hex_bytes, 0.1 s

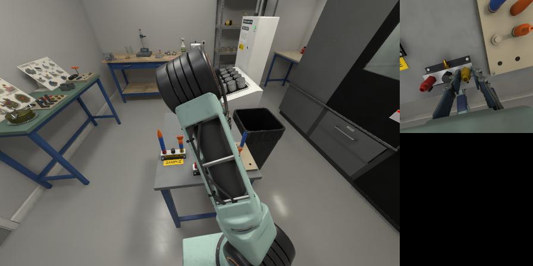R 91 624 453, 0 100 0, 99 0 10, 32. Base. Camera 663, 0 67 75, 100 0 0

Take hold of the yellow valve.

800800800800800800BD2800800800
